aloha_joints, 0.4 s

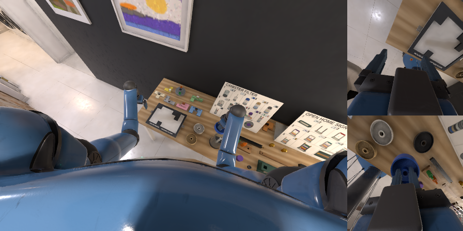R joints 11 1 109 0 -110 -45, 430 -284 198, 1 0 -100, 56 -83 0, 22. L joints 14 19 83 0 -102 -14, 535 330 177, 0 0 -100, 0 -100 0, 94. Torso joints 791. Base. Camera 93 8 947, 46 6 -89, 13 -99 0
[0.247, 0.325, 1.447, 0.000, -1.773, -0.247, 1.00, 0.196, 0.023, 1.911, 0.004, -1.927, -0.791, 0.23, 0.791, 0.000, 0.000, 0.000]

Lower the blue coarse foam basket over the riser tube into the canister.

[0.247, 0.327, 1.443, 0.000, -1.771, -0.247, 1.00, 0.284, -0.114, 2.021, 0.001, -1.912, -0.877, 0.21, 0.791, 0.000, 0.000, 0.000]
